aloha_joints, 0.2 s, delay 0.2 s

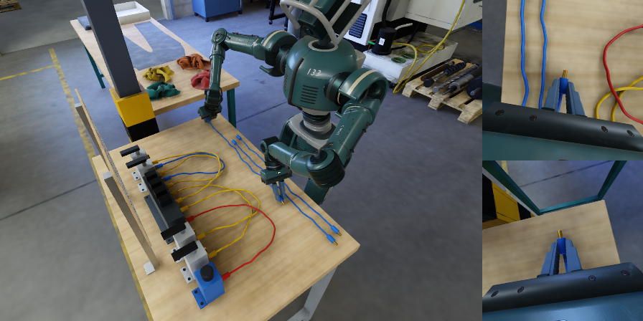R joints 87 76 -125 121 -130 83 -32, 308 -443 25, -1 -49 -87, -100 1 1, 14. L joints 81 25 -119 118 -115 96 1, 322 174 24, 10 49 -87, 98 -19 1, 14. Torso joints 473. Base. Camera 796 648 870, -38 -60 -70, -83 55 -2
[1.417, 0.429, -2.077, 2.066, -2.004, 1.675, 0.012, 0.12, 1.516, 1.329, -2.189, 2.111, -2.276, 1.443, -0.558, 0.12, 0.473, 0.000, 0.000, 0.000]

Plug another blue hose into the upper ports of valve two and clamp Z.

[1.542, 0.409, -2.020, 2.128, -1.973, 1.705, -0.157, 0.00, 1.615, 1.388, -2.122, 2.222, -2.296, 1.495, -0.795, 0.00, 0.473, 0.000, 0.000, 0.000]
